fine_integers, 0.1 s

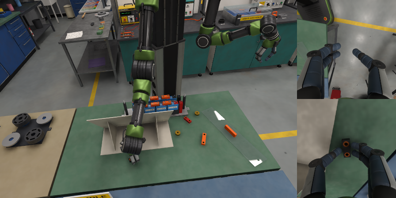R 408 -536 23, 0 0 -100, 100 2 0, 23, tips 0 -21 145, 12 19 146, -12 20 146. L 338 440 267, 0 0 -100, 31 95 0, 29, tips 0 24 145, 12 -22 146, -12 -22 146. Base. Camera 862 -603 859, -67 28 -69, 45 89 -7
40775,-53576,2350,-21949,-22439,-50,2335,0,-2086,14515,1151,1928,14641,-1151,1990,14638,33805,43987,26660,-4923,-31025,35,2898,0,2377,14541,1152,-2215,14624,-1151,-2249,14629,0,0,0

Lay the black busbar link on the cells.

40680,-53584,1685,-21964,-22441,-42,1587,0,-1685,14515,1151,1435,14640,-1152,1590,14637,33800,43982,26665,-4923,-31029,37,2903,0,2382,14537,1152,-2196,14625,-1151,-2257,14623,-5,5,2
